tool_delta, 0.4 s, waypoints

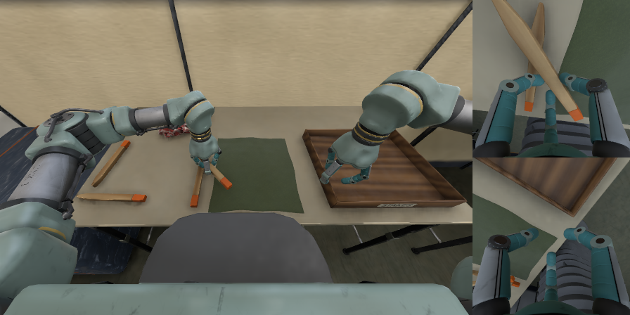R 284 387 255, 0 100 0, 0 0 -100, 47, tips 0 -32 147, 27 16 146, -27 16 146. L -105 469 349, -1 100 -1, 74 1 67, 27, tips 0 24 147, 17 -11 145, -17 -11 145. Base. Head 0 50. Camera 528, 0 77 64, 100 0 0

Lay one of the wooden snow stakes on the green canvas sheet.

R500500500500500500501t500500500i500500500m500500500 L432582495499500434485t500495498i498504499m501504499 B500500500
